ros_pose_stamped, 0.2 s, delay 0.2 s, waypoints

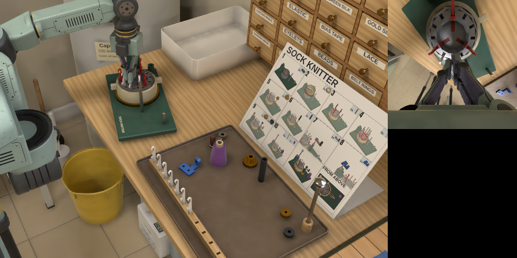R 591 333 131, -1 1 -100, 72 -69 -2, 3. Base. Camera 195 -811 1016, 35 64 -68, 88 -47 2
pose: {position: {x: 0.5913, y: 0.3329, z: 0.1307}, orientation: {x: -0.919, y: -0.394, z: 0.004, w: 0.007}}
gripper: {position: 0.0031}
base: {forward: 0.0000, left: 0.0000, turn_left: 0.000}

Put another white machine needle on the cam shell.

pose: {position: {x: 0.5913, y: 0.3326, z: 0.1315}, orientation: {x: -0.919, y: -0.394, z: 0.001, w: 0.003}}
gripper: {position: 0.0133}
base: {forward: -0.0007, left: -0.0001, turn_left: 0.000}
